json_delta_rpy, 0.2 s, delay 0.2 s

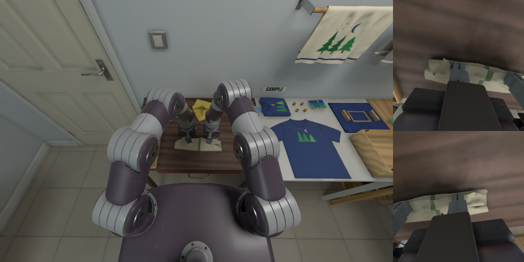R 467 -78 812, 0 0 -100, -2 -100 0, 2. L 472 51 812, 1 0 -100, -2 -100 0, 2. Base. Head 0 57. Camera 13 0 1616, 54 0 -84, 0 -100 0

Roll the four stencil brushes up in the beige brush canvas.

{"right": {"position": {"x": 0.4, "y": -0.1, "z": 0.1}}, "left": {"position": {"x": 1.0, "y": 0.9, "z": -0.2}, "grip": 0.00}}
